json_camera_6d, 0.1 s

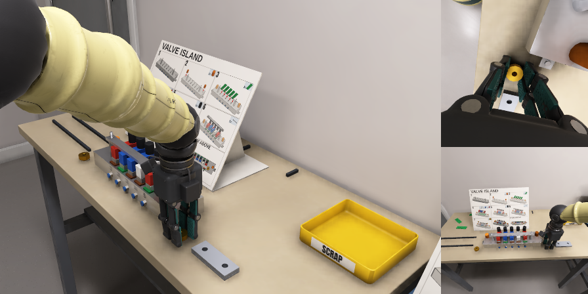R -81 166 889, 0 89 45, 77 -29 58, 26. Camera 570, 0 -89 -45
{"arm": {"position": [-0.081, 0.166, 0.889], "rotation": [-0.644, -0.350, 0.681, 0.765, -0.289, 0.575], "gripper": 0.026}}

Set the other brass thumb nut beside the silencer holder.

{"arm": {"position": [-0.080, 0.167, 0.890], "rotation": [-0.643, -0.351, 0.680, 0.765, -0.290, 0.575], "gripper": 0.044}}
